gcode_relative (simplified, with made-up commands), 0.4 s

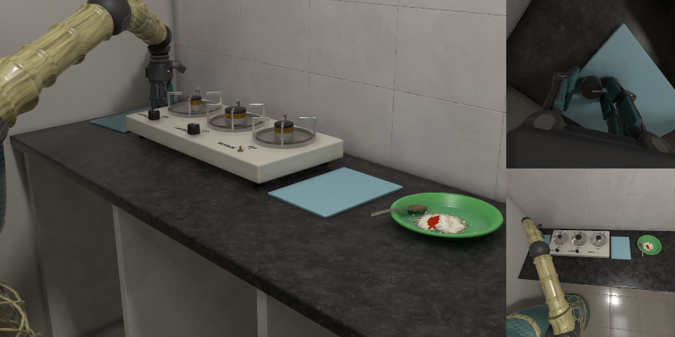R 863 294 30, -1 0 -100, -86 -50 1, 49. Base. Camera -346 -1612 597, 61 72 -34, 76 -65 -2

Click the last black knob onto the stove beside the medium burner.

G91 G1 X0.0 Y0.0 Z-0.4 A0.0 B0.0 C0.0 S23.6
